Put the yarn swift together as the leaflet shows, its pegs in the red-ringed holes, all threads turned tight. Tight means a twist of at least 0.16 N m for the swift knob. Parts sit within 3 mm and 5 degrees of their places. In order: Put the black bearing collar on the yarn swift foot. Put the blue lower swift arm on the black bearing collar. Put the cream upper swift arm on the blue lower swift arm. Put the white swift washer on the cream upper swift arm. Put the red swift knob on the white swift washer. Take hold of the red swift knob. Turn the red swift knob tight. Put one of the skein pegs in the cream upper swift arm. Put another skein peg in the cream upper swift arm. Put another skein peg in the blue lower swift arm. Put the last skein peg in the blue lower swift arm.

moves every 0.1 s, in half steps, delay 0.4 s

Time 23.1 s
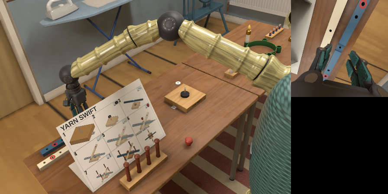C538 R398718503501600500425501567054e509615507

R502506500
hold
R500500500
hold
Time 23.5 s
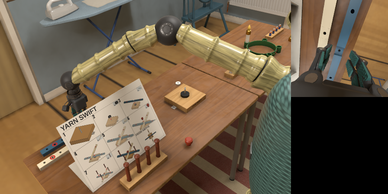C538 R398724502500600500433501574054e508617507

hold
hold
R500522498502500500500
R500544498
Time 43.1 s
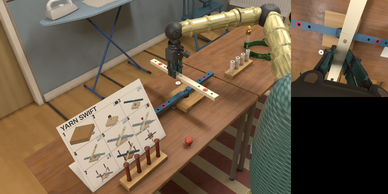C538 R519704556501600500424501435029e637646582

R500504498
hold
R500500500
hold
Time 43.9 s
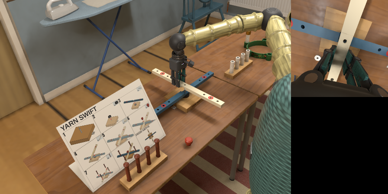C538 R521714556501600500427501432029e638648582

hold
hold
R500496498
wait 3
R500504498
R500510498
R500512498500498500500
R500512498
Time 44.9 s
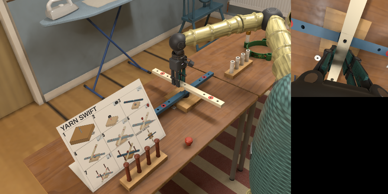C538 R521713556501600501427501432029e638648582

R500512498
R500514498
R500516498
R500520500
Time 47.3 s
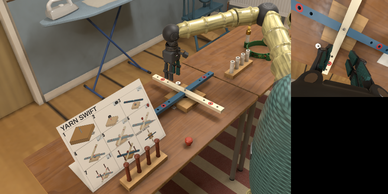C538 R509699560500600501440501420049e628638582

R494514500
R500504500
hold
hold
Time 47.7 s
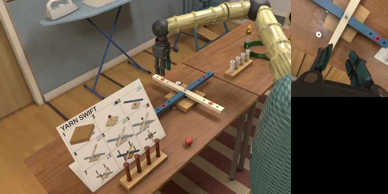C538 R501698563501600500445501417049e620633581

B499500499
B490500489
B476501472
R510494498 B464501457
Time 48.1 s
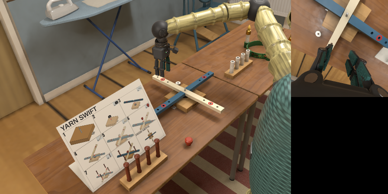C538 R501699563500600500445501417049e620633581

B458502452
R500498498 B461502456
B472501470
R494500496
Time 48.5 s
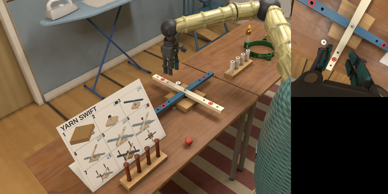C538 R523699568501600500438501421049e643633577

R488502496
hold
hold
hold
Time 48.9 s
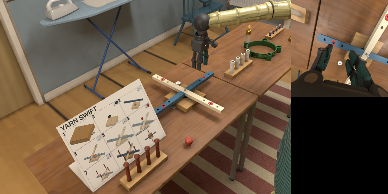C538 R552699572499600500431500427049e671633569

hold
hold
hold
hold
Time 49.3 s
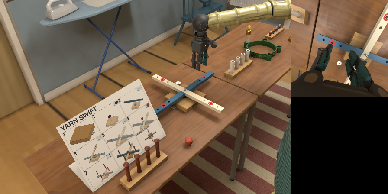C538 R551699571500600501431501427049e671633569

hold
R484512509500498500500
R463526521500496500500
R443536528500492500500
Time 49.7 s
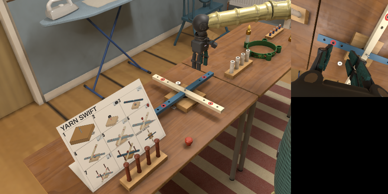C538 R550699571500600501431501427049e671633569

R433542532500490500500
R429546532500490500500e420494505
R429550532502490500500e422500503
R437554528502492502500e430504502
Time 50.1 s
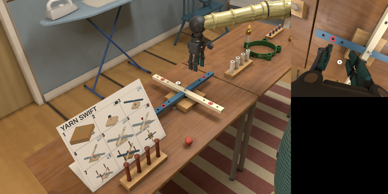C538 R543704576501600500434500425049e663630570

R447552522502492502500e440512502
R461548517502492502500
R474544509502494502500
R488532504
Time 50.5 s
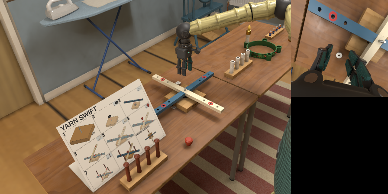C538 R528715583501600500439501421049e645629570

R498520500500498500500
R500512498
R500506498
R500502498
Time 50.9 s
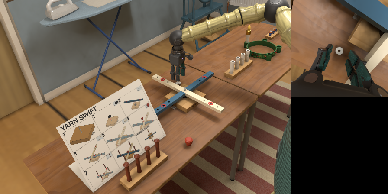C538 R522725585501600501443501418049e637632571

hold
hold
hold
hold
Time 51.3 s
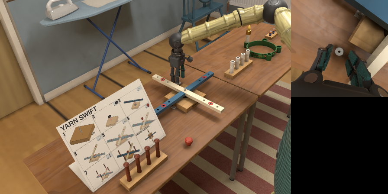C538 R522727585501600500443501418049e636632571

R502498500
hold
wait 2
R500518500
R500534500500500502500
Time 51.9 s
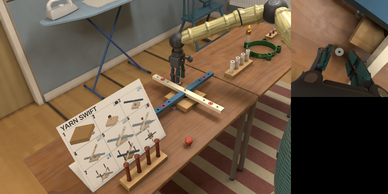C538 R523727585501600500443501418049e636632571

R500534500e498518504
R500524500
R500512500
hold
hold
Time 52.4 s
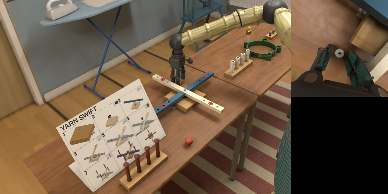C538 R523732586500600500443500418049e636635571

R500498498502500500460
R500500498502500500460
R500498498500500500460
R500498498500500500475
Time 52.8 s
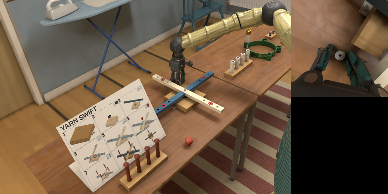C538 R523734586500600500443500418049e635635571

R500498500500500500500
hold
hold
hold
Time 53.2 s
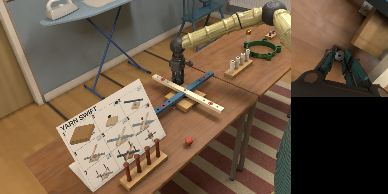C538 R523734586500600501443501418025e635635571

R500472498500494500500
R500442496500488500500
R500416494500478500500e518478497
R500404490500468500500e520480497
R503400480500464498500e516474495
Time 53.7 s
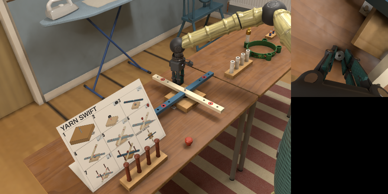C538 R523732586500600501445500417024e636634571

R503404466500466498500
R506424440500466500500
R509448418500464500500
R513476404500464498500e514492498
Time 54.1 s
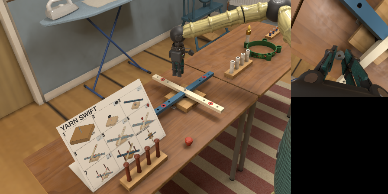C538 R523710582500600501467501406024e641629570

R513496400500464498500e510500500
R515514404498466500500
R515524412498470500500
R510534438498474500500
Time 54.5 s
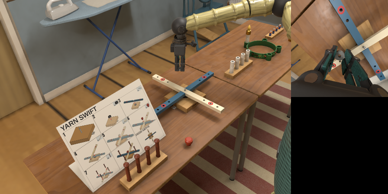C538 R525700567499600501490501401024e645624569

R505542464498480500500
R503538484498490500500
R500530494e494514504
R500516498e496510502
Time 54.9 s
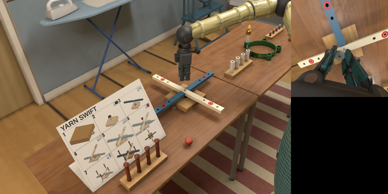C538 R528705549499600501513501401024e646625569

R500506498e498502500
Re498502500
R500500500
hold
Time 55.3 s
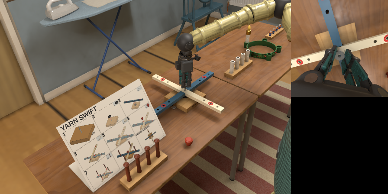C538 R529712547499600500518500402024e645627570

hold
hold
R498504498
R498508498500498500500
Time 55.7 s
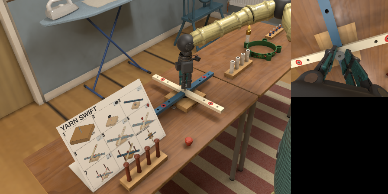C538 R529712548499600500518500402024e645627570

R498510498
R500510498
R500516498
R500522498
R500522500
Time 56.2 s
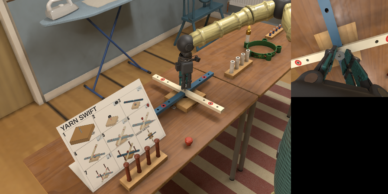C538 R528713547499600500519500402024e644628570

R500516500
hold
hold
hold
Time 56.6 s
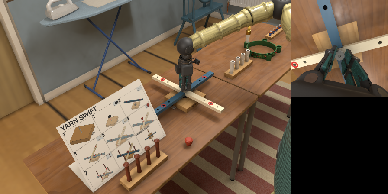C538 R528717547499600500519500402024e643629570

hold
R500500498500500500522
hold
hold
R498500500
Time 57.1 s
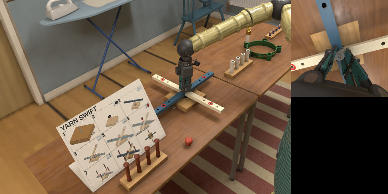C538 R528719547499600500519500402024e643629570

R498496500
R500472496500494498500e506498500
R500448488500486498500
R499434466500476500500
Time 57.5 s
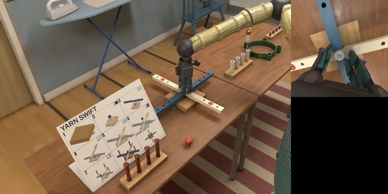C538 R528719547499600500519500402047e643629570

R498432442502466500504
R499448422502462500500e484474491
R497464410500464498505e476480493
R495476406498464498500e464478491
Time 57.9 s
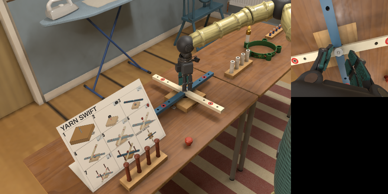C538 R528708542499600500532500405047e644626570

R493484404498462500500e458478489
R491488402500462500500e452478488
R489492402500462500503e444480486
R485500401498462500500e438480484
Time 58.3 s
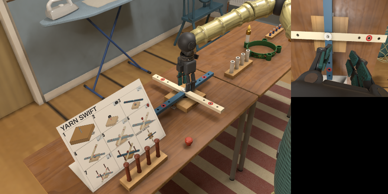C538 R528701526500600500555500416053e639621568

R487506402498464498500e435484482
R489512402500464498500e431488482
R489520404500462500500e429492480
R491528406498462500500e429496480
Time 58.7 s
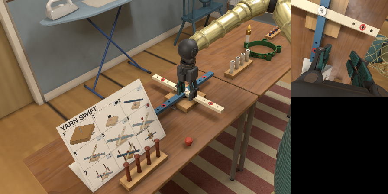C538 R526699504500600501577501436056e627615564

R495536410498464500500e427502478
R495544418498466500500e429508478
R496552428498466500500e433516480
R498554452498470502500e450524488
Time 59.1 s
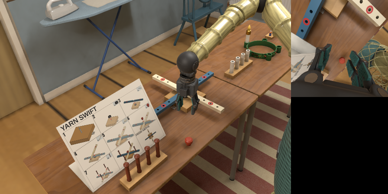C538 R524703482501600501592500460056e611613559

R499552476500478502500e466526495
R500542490500484500500
R500528498498490500500
R500516500
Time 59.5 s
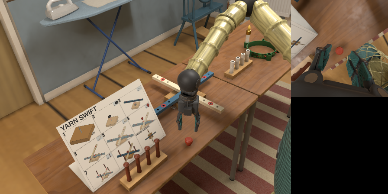C538 R523714467501600501599500485056e596616555

R500508500
hold
hold
hold
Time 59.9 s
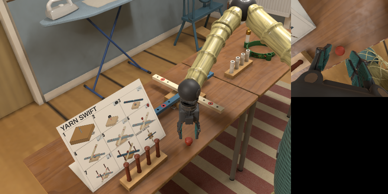C538 R523721466500600500600500493056e593619555

R500518500
R500536498
R500540498e486524502
R502536500e488526502
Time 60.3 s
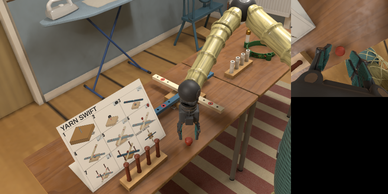C538 R523721466500600500600500493056e593620555

R502530500
R500522498
hold
R500502500
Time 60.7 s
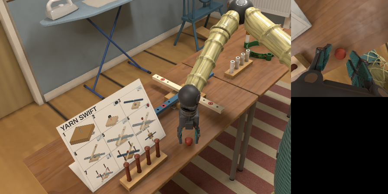C538 R524730466501600500600499493056e590624555

R500500500500500500460
R500500500500500500460
R500500500500500500460
R500498500500500500460
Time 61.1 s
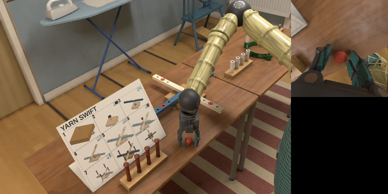C538 R524732466500600500600500493056e589625555

hold
hold
hold
hold
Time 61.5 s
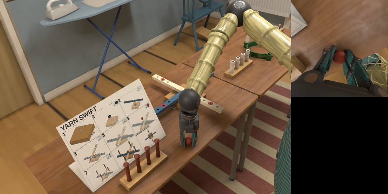C538 R524732466500600500600500493033e589625555

R500478502500494500500
R502454508500486500500e524478505
R501438522502474500500e538478511
R501436536502466500500e548482516
R502440550500464500500
R502444560500464500500
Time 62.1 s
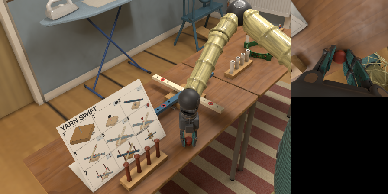C538 R524727467500600500600500498033e592623555

R504452564500464498500
R502458568502464498500e559504522
R502464570502464500500e559512522
R504466574502464500500e559510520
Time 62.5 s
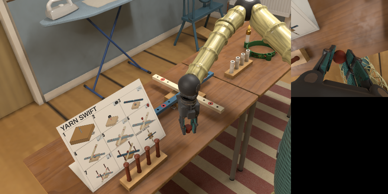C538 R524715476500600500598500521033e605619560

R506470576502464498500e554510516
R506474576502464498500e554512516
R504480576500464500500
R503482578500464500500
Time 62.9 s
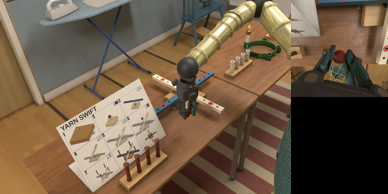C538 R524705493500600500586500550033e618621564

R505484578502464500500
R505484578502464500500e542518509
R505486578502464500500e538522509
R505492580502462500500e534518507
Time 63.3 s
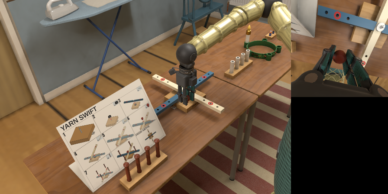C538 R525700511500600499569500572033e630624568

R507498580502462500500e534518507
R507504578502464500500e530522507
R508520570502466500500
R508534558502468500500
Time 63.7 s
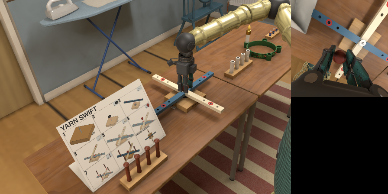C538 R526698529500600500546500589033e639628570

R507540538502472500500
R503540522500478500500
R502532508500486500500
R500522500502490500500
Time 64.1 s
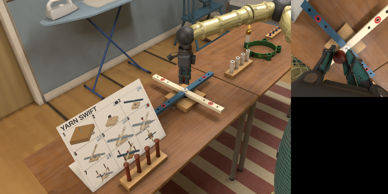C538 R528701543500600500524500597033e645633571

R500512498
R500504498
R500502498
hold
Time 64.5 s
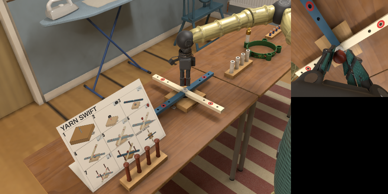C538 R528709547500600501508499600033e646635572

hold
hold
R500504500498500500500
R502508500498500498500
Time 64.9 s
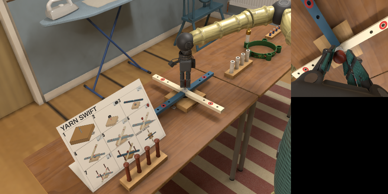C538 R529710547500600501508499600033e645636572

R502510500
R500510498
R498510498
R498512498
R500506500
